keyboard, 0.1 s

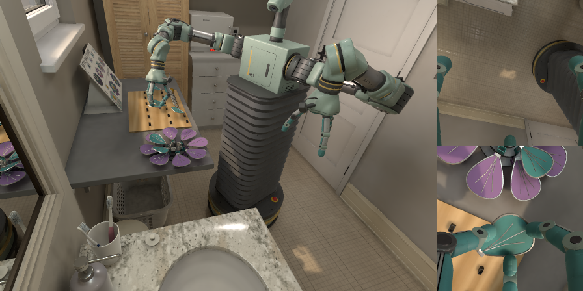R -248 485 987, -5 94 -33, -95 -15 -28, 42, tips 0 -27 146, 27 14 146, -26 15 146. L 321 369 608, 0 100 0, -89 0 46, 142, tips 0 82 147, 71 -41 147, -71 -41 147. Base. Camera 645, 5 58 81, 100 -9 0

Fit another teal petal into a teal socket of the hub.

R> d17 s24 k1 q5 x15
